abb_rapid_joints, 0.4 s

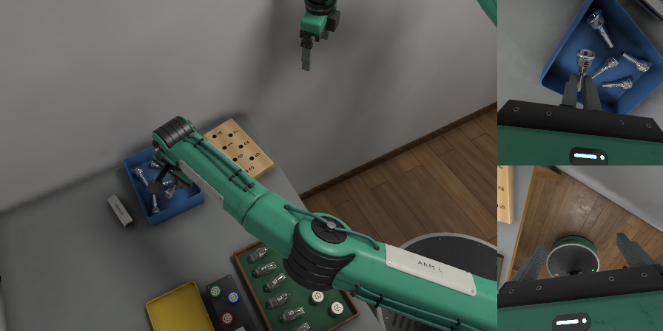R joints 117 31 -102 77 -69 98 -135, 664 -198 232, 0 0 -100, 0 -100 0, 110. L joints 102 11 -118 35 113 -75 102, 857 202 71, 19 1 -98, 97 -16 18, 10. Torso joints 450. Camera 427 544 921, 29 -45 -84, -89 -45 -7
T_ROB_R: MoveAbsJ [116.8,31.4,-101.6,76.9,-68.6,97.8,-135.4], vmax, fine, tool0;
T_ROB_R: g_MoveTo 110.0;
T_ROB_L: MoveAbsJ [101.7,11.2,-118.1,35.4,113.0,-74.9,101.9], vmax, fine, tool0;
T_ROB_L: g_MoveTo 9.7;
Set_torso [450.0];

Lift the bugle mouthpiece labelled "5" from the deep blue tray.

T_ROB_R: MoveAbsJ [116.9,31.3,-101.6,76.8,-68.6,97.9,-135.4], vmax, fine, tool0;
T_ROB_L: MoveAbsJ [108.7,14.7,-123.0,50.6,107.7,-67.0,98.4], vmax, fine, tool0;
T_ROB_L: g_MoveTo 0.0;
Set_torso [449.1];
